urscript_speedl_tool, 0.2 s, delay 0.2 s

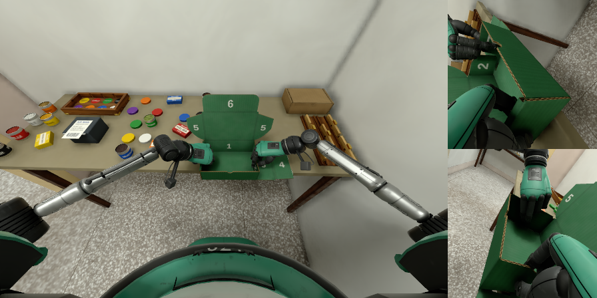R 128 526 314, -28 96 -6, -94 -26 22, 0, tips 12 42 122, 17 52 125, 7 45 62, -10 43 56, -22 42 51. L -87 528 342, -12 86 49, -99 -14 0, 3, tips 15 -38 123, 22 -57 123, 9 -57 123, -10 -44 56, -22 -42 51. Base. Head 0 49. Camera 1345, 0 80 60, 100 0 0

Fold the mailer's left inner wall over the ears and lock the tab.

speedl(in_tool([0.000, 0.000, 0.000, 0.00, 0.00, 0.00]), a=5) # right
rq_move(254) # right
set_thumb([0.000, 0.000, 0.000]) # right
set_index([0.000, 0.000, 0.000]) # right
set_middle([0.000, 0.000, 0.000]) # right
set_ring([0.000, 0.000, 0.000]) # right
set_little([0.000, 0.000, 0.000]) # right
speedl(in_tool([0.000, -0.003, 0.009, 0.00, 0.00, 0.00]), a=5) # left
rq_move(255) # left
set_thumb([0.000, 0.000, 0.000]) # left
set_index([0.000, 0.000, 0.000]) # left
set_middle([0.000, 0.000, 0.000]) # left
set_ring([0.000, 0.000, 0.000]) # left
set_little([0.000, 0.000, 0.000]) # left
set_base([0.000, 0.000, 0.00])
set_head([0.00, 0.00])
